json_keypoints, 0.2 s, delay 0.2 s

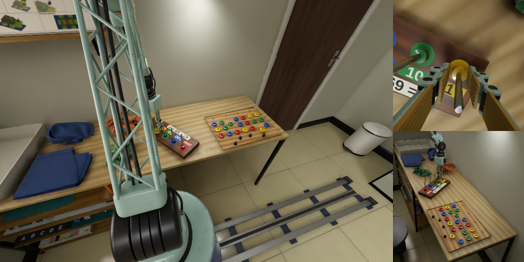R -7 -634 68, 0 0 -100, 77 -64 0, 35. Base. Head -108 44. Camera -45 132 727, -22 -69 -69, -95 31 0
{"arm": {"points": [-6.7, -634.5, 187.8, -28.5, -616.8, 67.9, 14.3, -652.2, 67.7]}, "base": [0.0, 0.0, 0.000], "head": [-1.883, 0.767]}

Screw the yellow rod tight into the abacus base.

{"arm": {"points": [-6.7, -634.4, 187.9, -25.8, -628.1, 68.0, 11.6, -641.0, 67.9]}, "base": [0.1, 0.0, 0.000]}
